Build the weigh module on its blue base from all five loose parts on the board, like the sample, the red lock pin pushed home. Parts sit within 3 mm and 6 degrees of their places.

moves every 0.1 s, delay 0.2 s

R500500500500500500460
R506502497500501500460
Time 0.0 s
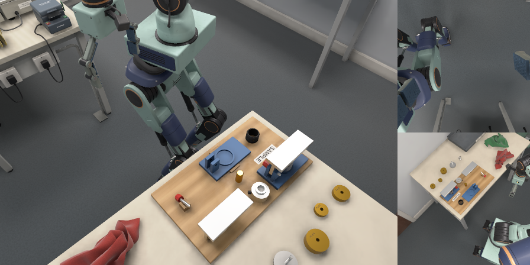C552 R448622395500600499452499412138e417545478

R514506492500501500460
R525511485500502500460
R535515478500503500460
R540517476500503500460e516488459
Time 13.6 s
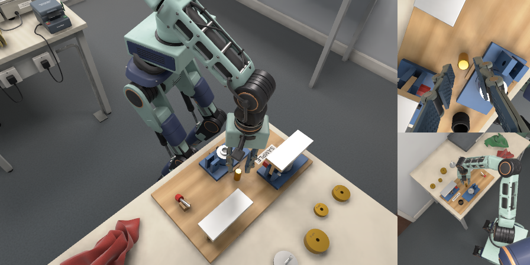C552 R529671353501600499400501507034e467557397

R501512500500500500466
R501507500
R500503500
hold
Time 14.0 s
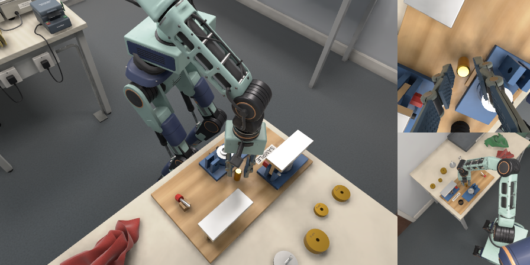C552 R529678353501600499400501507029e468560395

hold
hold
hold
R499489500
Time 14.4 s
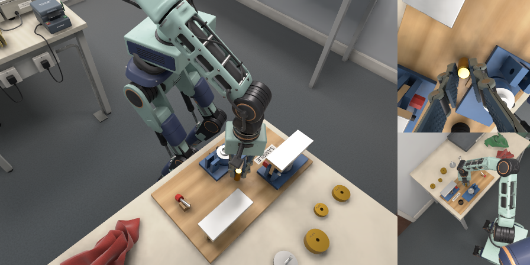C552 R530678353501600498400502507019e467560395

R498475502
R496464508
R492462516
R485472529500501500500
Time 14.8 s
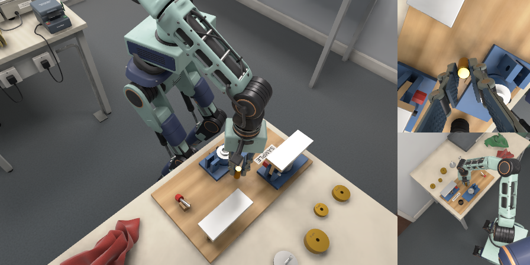C552 R529673353501600498400501507019e466557397

R481486537
R484499530
R491506518
R497506507
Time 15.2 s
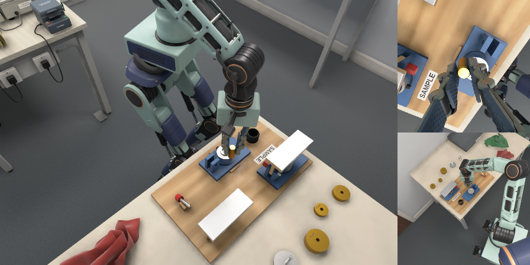C552 R522662366501600497400502507019e460544411

R499502502501500500500
hold
R500500500
hold
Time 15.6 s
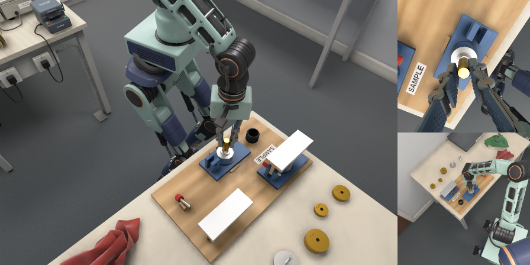C552 R520664369501600498400501507019e459544411

R500502500500500499500
R500504500
R500505500500500499500
R500505501
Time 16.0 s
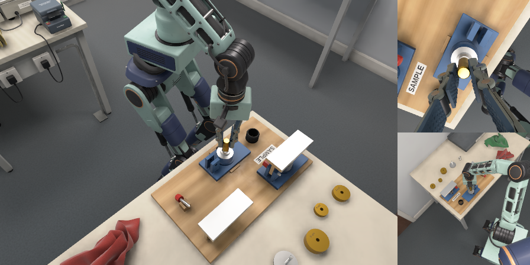C552 R520665369502600498400502507019e459545410

R500505501
R500505500
R500505500
R500505500
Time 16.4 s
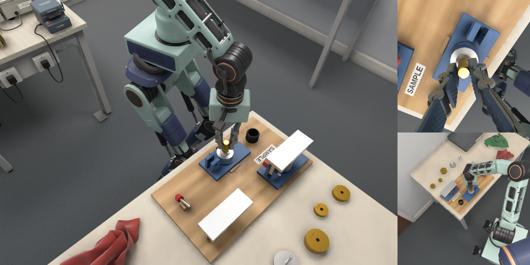C552 R521667369503600498400503507019e459546409

R500505500
R500504500
R500502500
hold
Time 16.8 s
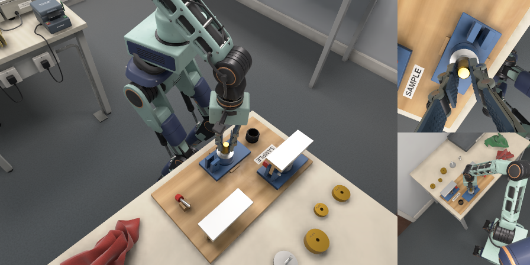C552 R521669369503600498400503507019e459547408

hold
R500500500
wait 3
R500500500500500500514
R500500500500500500513
hold
hold
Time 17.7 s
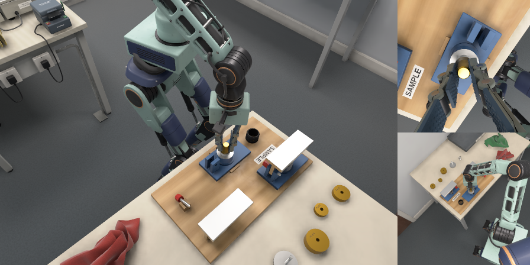C552 R521669369503600498400503507027e459547408

R500496500
R500487500
R503478503
R512476510
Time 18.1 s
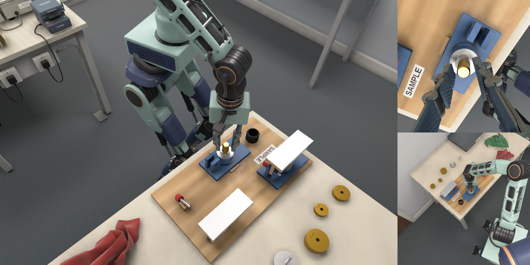C552 R521668369503600498400503507032e459546408

R523484518501500500523
R531501525501500501500
R535515529
R536523529500500501500
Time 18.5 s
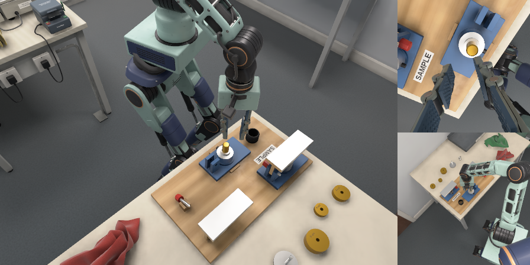C552 R527660375503600499400503507039e461542413

R532523526
R523517519
R513510513501500500500
R506504506
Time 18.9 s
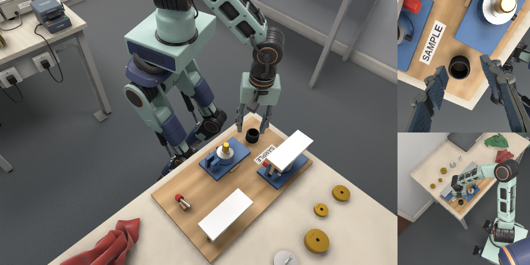C552 R543670387501600499400501508055e476544407

hold
hold
R500507500499499500500
R500514501
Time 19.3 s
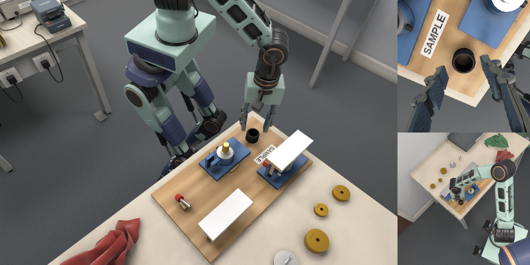C552 R544671389501600499400501508055e478545407

R501516501
R500514500
R500512500
R499510500500500499460
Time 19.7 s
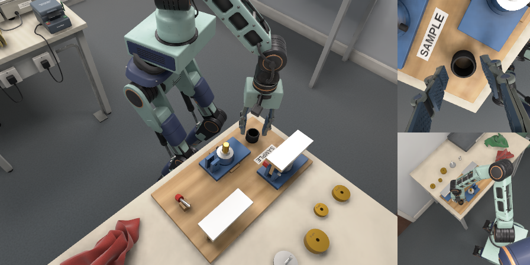C552 R544677389501600499400501507055e481548404

R500506500500500499460
R500502500499500500460
R500501500499500500460
R500500500500500500460
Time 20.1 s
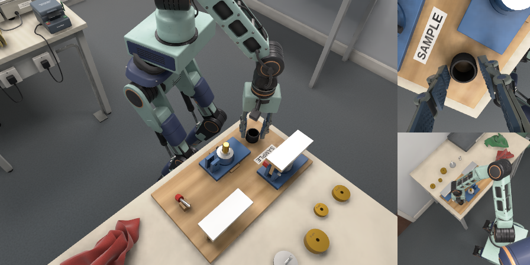C552 R544680389501600499400502507042e481549403

hold
hold
hold
hold
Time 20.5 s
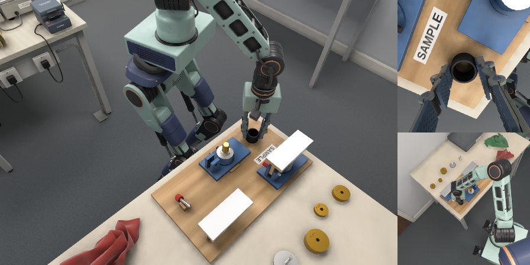C552 R544680389501600498400501507039e481549403

R499491498
R496480496500501500500
R489472491500503500500
R483469486500504500500
R477468480501505500500
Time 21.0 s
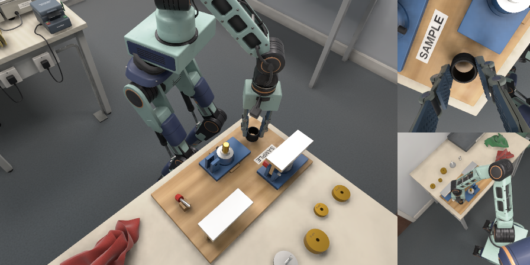C552 R543674388501600498400502508039e477545406

R473470477501506500500
R470472475500506500500
R469476474500507501500
R472483476500506501500
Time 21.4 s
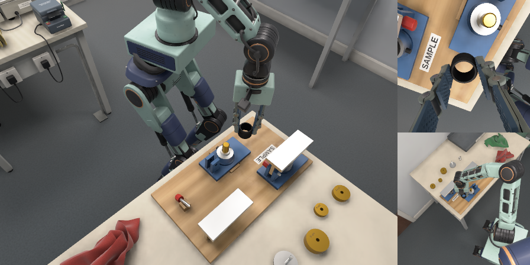C552 R534662380502600498401502514039e468541412

R478493481500505500500
R486504488500503500500
R493511494
R498510498
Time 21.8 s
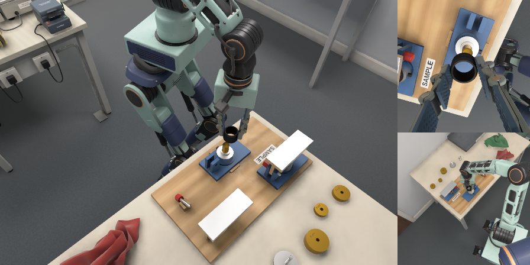C552 R522655370502600498403502523039e460539416

hold
hold
hold
R500508500
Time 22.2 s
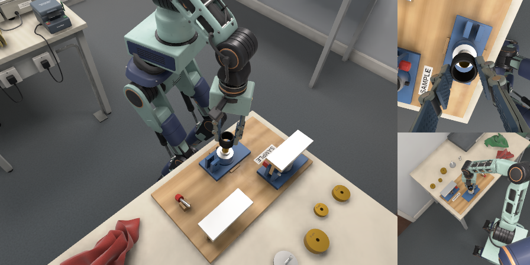C552 R521658369501600498403502524039e460541414

R500515501501501500500
R500519501
R500518500
R500514501
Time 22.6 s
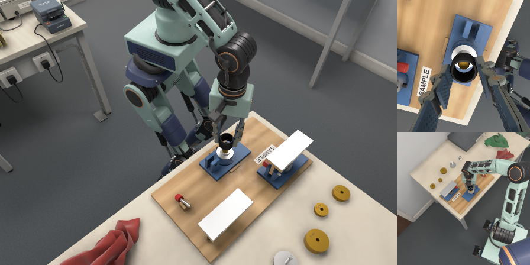C552 R520662369501600499403501525039e460543411

R500510500
R500508500
R500507500
R500504500
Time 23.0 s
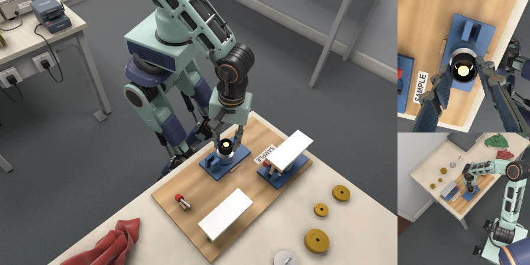C552 R520668369501600499403501525039e461546409

hold
hold
R500501500500500500515
R500501500500500500514
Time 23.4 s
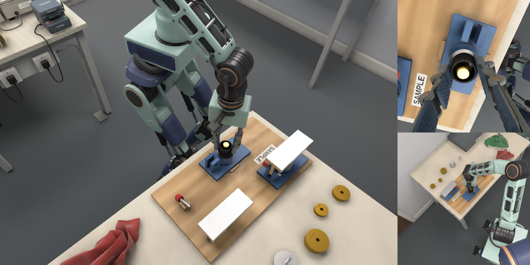C552 R520669369501600499403502525039e461546408

hold
hold
hold
hold
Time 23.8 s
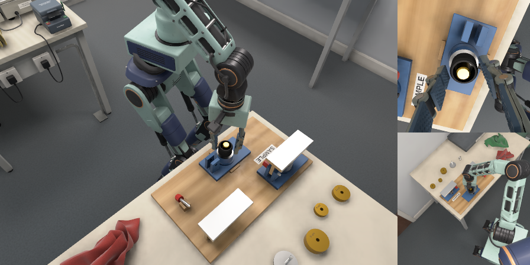C552 R520670369501600499403502525054e461546408

R500494499
R500483497
R499479486500504500500
R498484469500510500500
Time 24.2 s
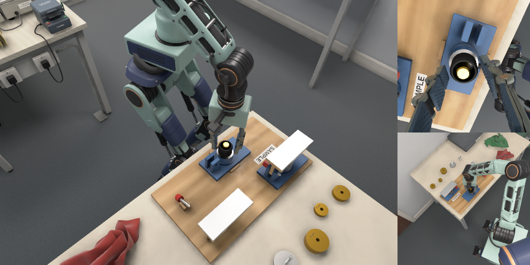C552 R520668369501600499403501525053e461545410

R497492456500514500517
R496498449500517500500
R496501447500518500500
R497503446500517500500e506529474
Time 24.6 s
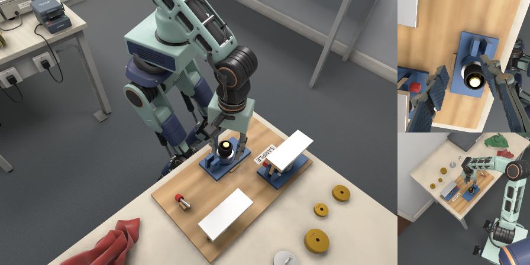C552 R520661354501600499408502540059e462550405

R497504447499517501500e507533474
R497504447499517501500e507536475
R497503454499515500500e509532479
R498503466499511500500e510521487
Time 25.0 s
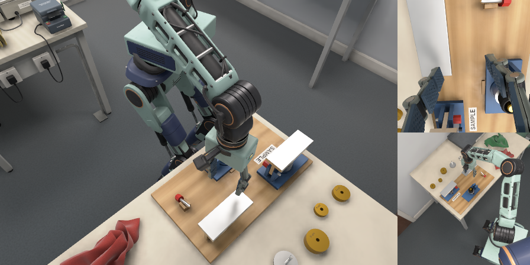C552 R519662334501600500420501560070e464560396

R499501480498506501500e508511493
R500500492
R500500499499501500500
hold
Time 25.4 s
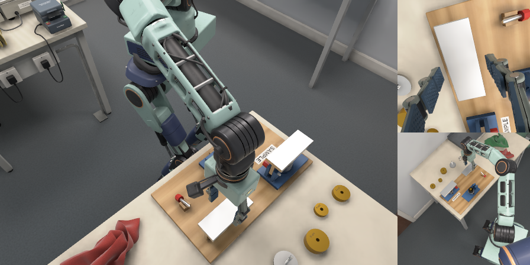C552 R518663319501600500431501573070e468571389

hold
R500507499
R500514499
R500517499
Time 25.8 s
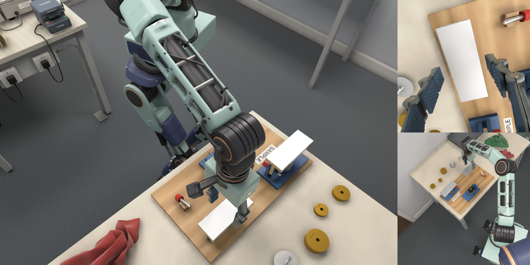C552 R518663319501600499432501573070e468571389

R500514500
R500511500
R500510500500500499460
R500507500500500499460
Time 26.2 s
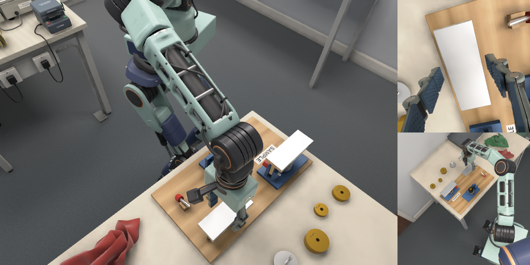C552 R517669318501600499432501573070e468574387

R500503500500500500460
R501500500500500500460
R501500500500500500490
R501500500499500500490
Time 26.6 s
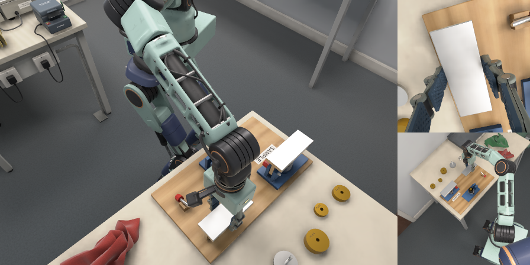C552 R517672318501600499432501573055e468575387

R501500500499500500490
hold
hold
R501490503
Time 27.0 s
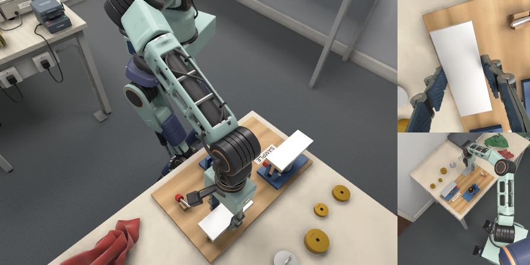C552 R517672318501600499432502573055e468575387

R501481508
R502473521e486482511
R503470535e481476516
R502473542e483469521
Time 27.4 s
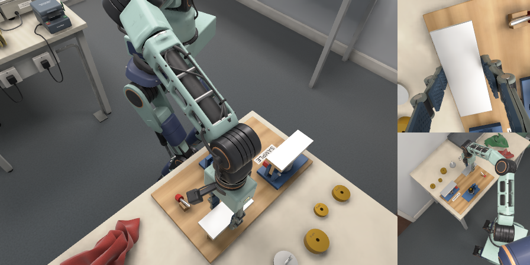C552 R518668321501600499432502573055e465570390

R503477547e487466524
R503481549e490468525
R503482548e492470525
R503484548e494472526
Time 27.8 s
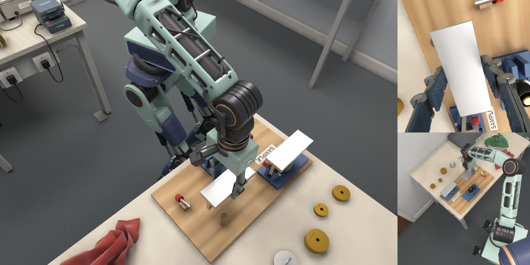C552 R519660337501600498432502573055e459560397

R503486548e496474526
R503490542e498479523
R502494532e500485517
R501501521e500492509
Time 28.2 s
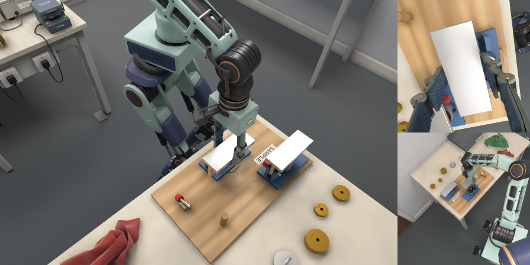C552 R520655358501600498432502573055e456547409

R501506513e501498502
R501505506501500499500e501500499
hold
hold
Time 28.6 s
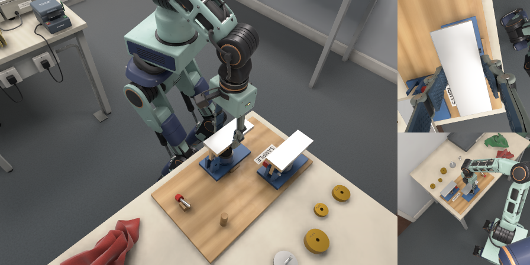C552 R521656369501600498432502573055e457543413

hold
R499498501
R498500501
R498502500500500501500
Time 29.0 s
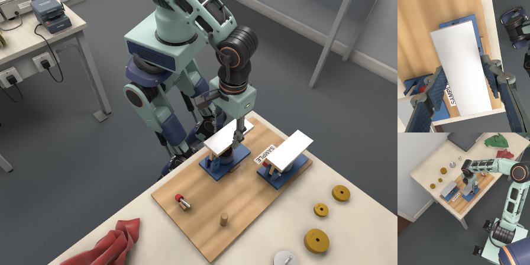C552 R521657369501600499432502573055e457543413

R499503500
R500502500
R500502501
R500502501
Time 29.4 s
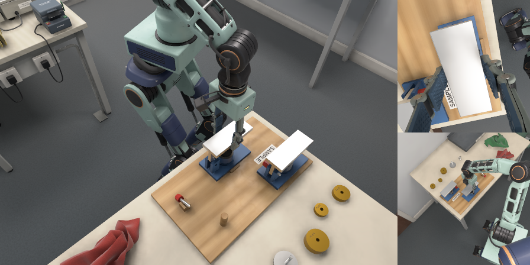C552 R520659369500600499432501573055e457544412

R500503501
R500503500
R500502500
R500502500
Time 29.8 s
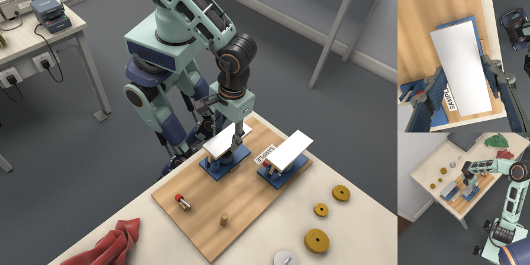C552 R520661369500600499432501573055e457545411

R500503501
R500503501
R500502500
R499502500
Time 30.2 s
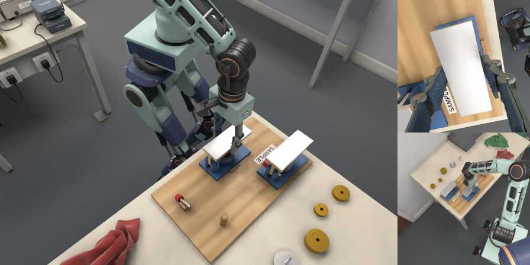C552 R520663369500600499432501573055e458545410

R499502500
R500501501
hold
hold
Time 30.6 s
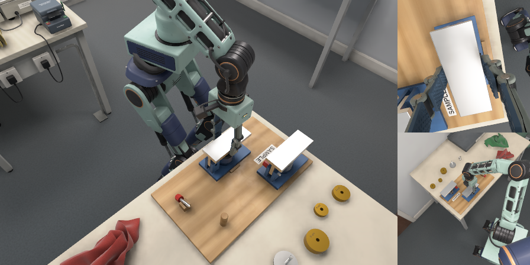C552 R520665369500600499432501573055e458546409

R500497500
hold
hold
hold
R500500500500500500515
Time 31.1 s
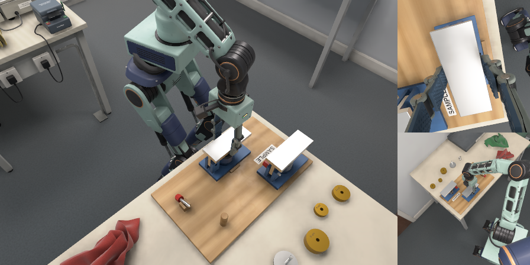C552 R520665369500600499432501573055e458546409

R500500500500500500513
hold
hold
R499496501
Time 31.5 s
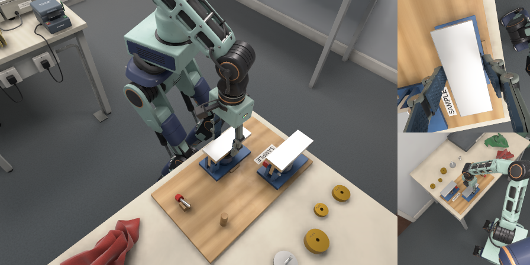C552 R520665369500600499432501573066e458546408

R499485500
R494476496499498499500
R484476488496493498500
R474483481494488497464
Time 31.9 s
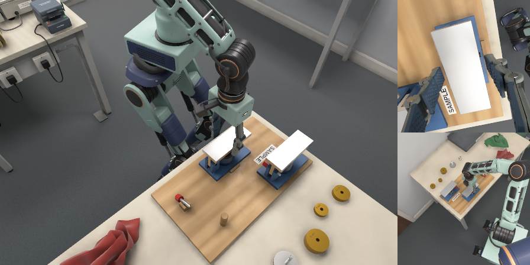C552 R520661368501600499432501573068e456544412

R469495477492485497500
R466505474491484497500
R466511474491484497500
R465513474491484496500
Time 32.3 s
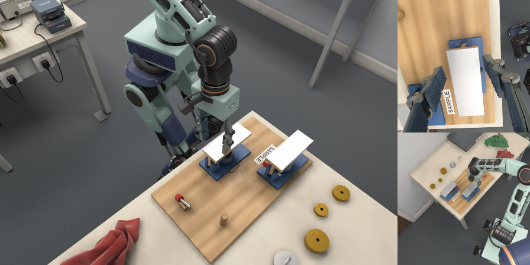C552 R510655361505599490421510561057e448543418

R465514474490483496500
R468515476490484497500
R472517479490484497500
R476520482491485497500
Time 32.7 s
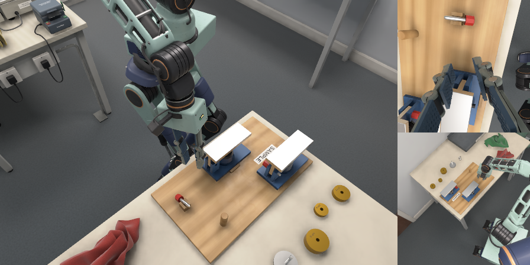C552 R493661348515596478409522534032e430552421

R481522486491486497500
R488523491492487498500
R495521496494490498500e483524500
R499517498494486501500e486520500
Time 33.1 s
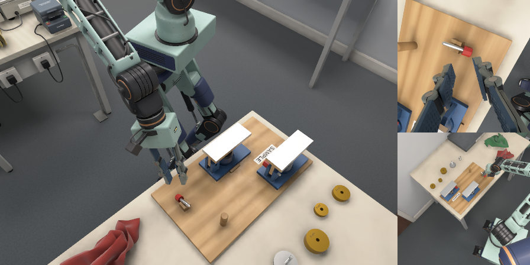C552 R483670341526592470405530510032e418564422

R500509499490471508500e489517501
R500502500486458515500e490514502
R500499501484453517500
R500499500486459514500
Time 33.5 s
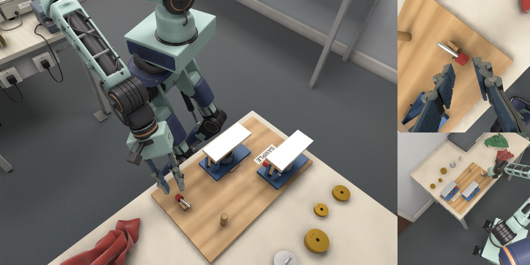C552 R482676340530590468406522474032e412572422

R500500500493478508500
R500500500498494502500
hold
R500500500
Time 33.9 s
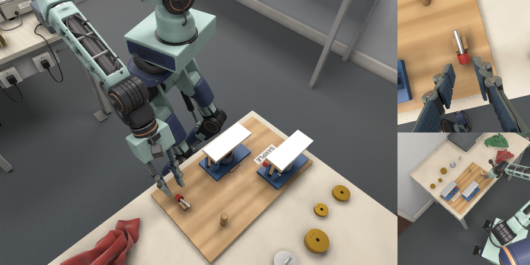C552 R482676340529590468426500433032e410575423

R501502499
R502508496
R503512494500500499500
R504513494
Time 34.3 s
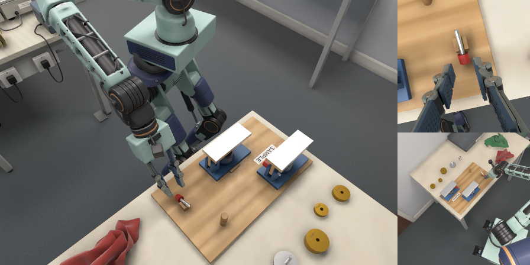C552 R483677340530590468426500432032e410576422

R504511495
R503510496499500500500
R502507497499500500468
R502504499
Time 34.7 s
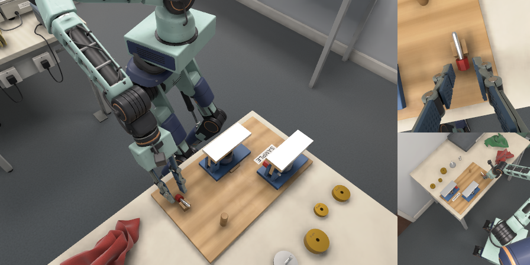C552 R484681337530590468427501432032e411579419

hold
hold
hold
hold
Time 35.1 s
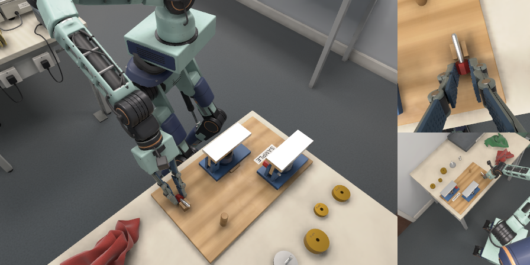C552 R485683337531589467427500432019e412580418

hold
R500493503501500501500
R501485509502500502500
R505484523505500504500
